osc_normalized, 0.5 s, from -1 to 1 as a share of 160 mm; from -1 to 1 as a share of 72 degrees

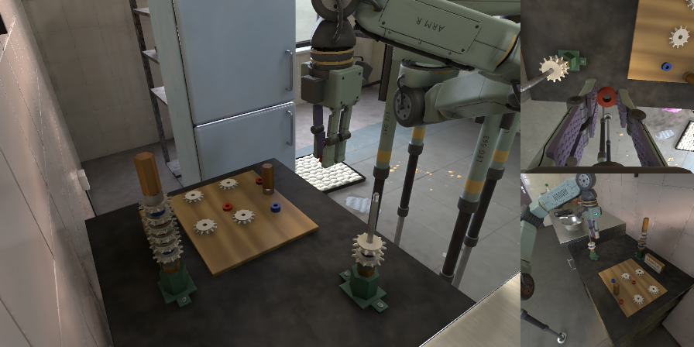R 662 25 246, 0 0 -100, -16 -99 0, 23. Base. Camera 1101 343 525, -57 -64 -51, -73 69 -5

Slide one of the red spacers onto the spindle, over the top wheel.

[0.109, 0.593, 0.013, -0.002, 0.000, 0.151, 0.70, 0.000, 0.000, 0.000]
